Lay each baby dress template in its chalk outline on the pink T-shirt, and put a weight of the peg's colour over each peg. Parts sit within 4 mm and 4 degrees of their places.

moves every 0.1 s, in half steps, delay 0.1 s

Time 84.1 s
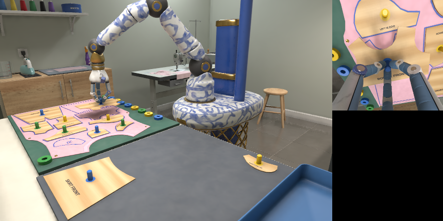C518 R421573519496600500400496507009t500488646i511506646m489506647e494470514

R495516507
R500504500500502500500
hold
R500500500
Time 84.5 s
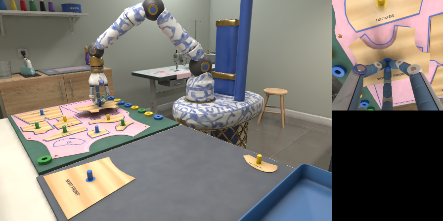C518 R420576521495600500401496509009t500488646i511506646m489506647e493471514

R500504500
R500526500
R498546498502498500500t500505497i493496496m507495496
R498540500t500502499i498499499m502498499
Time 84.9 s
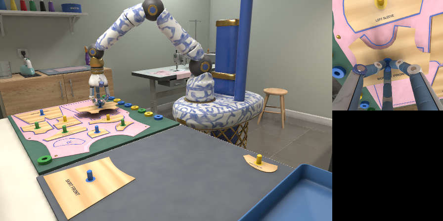C518 R420580521496600500401496509009t500488646i511506646m489506647e490473513

R500522500t500499500i501500500m499500500
Rt500499500i501501500m499501500
Rt500498500i502501500m498501500
Rt500498500i502501500m498501500
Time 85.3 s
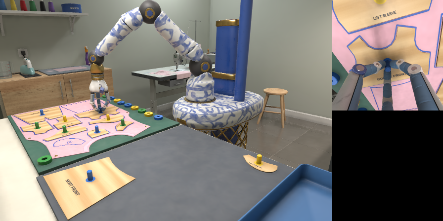C518 R419584521496600501400496508013t500485646i513507647m487507647e489474513

Rt500494500i505503500m494503500
R500500500m494504500
hold
R502486500t500498500m498502500
R504466497
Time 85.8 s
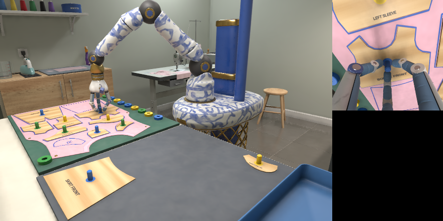C518 R419584521496600501400496508024t500480646i518510647m482510647e490474513

R520456485500492500500
R542460468500480500500
R561472451500472500500
R576488438500466498500
